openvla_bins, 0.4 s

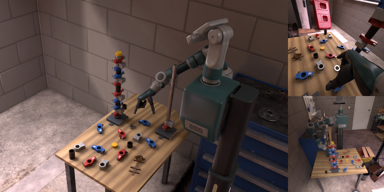R 1 93 1836, -3 99 16, -99 -1 -11, 67, tips 15 -9 124, 15 102 125, 6 44 74, -10 40 66, -21 39 60. Base. Camera 1248, 6 -82 -57

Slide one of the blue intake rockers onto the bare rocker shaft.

125 139 153 119 174 160 177 128 128 128 128 128 128 128 128 128 128 128 128 128 128 128 128 128 128
